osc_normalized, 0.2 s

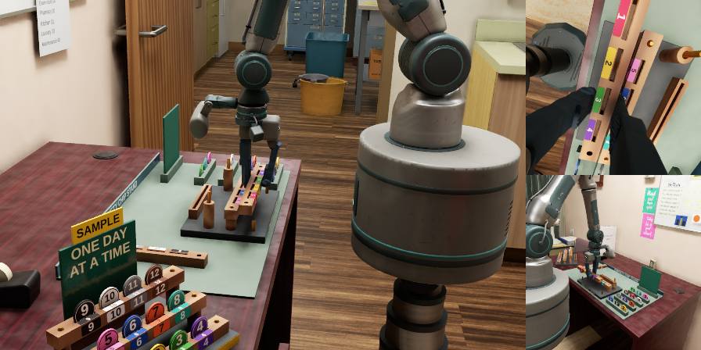R 385 140 98, 0 -1 -100, 99 17 0, 26. Base. Camera -34 1436 616, 27 -90 -35, -95 -30 3

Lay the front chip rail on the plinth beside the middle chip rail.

[-0.049, -0.152, -0.103, 0.000, 0.000, 0.000, 1.00, 0.000, 0.000, 0.000]
